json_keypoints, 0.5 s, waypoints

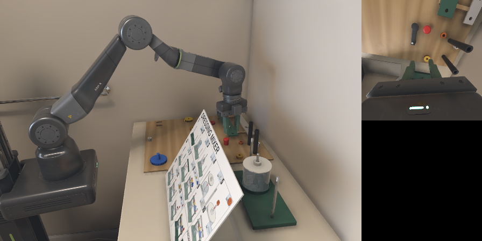R 716 -37 126, 0 -5 -100, 99 15 0, 36. Base. Camera 332 -893 632, 19 88 -44, 97 -23 -5
{"arm": {"points": [715.9, -31.5, 245.7, 688.8, -41.1, 125.9, 744.0, -32.9, 125.8]}, "base": [0.0, 0.0, 0.000]}

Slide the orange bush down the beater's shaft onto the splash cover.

{"arm": {"points": [785.6, 35.1, 175.5, 769.9, 10.5, 55.8, 812.8, 46.1, 55.9]}, "base": [-0.2, 0.0, 0.000]}
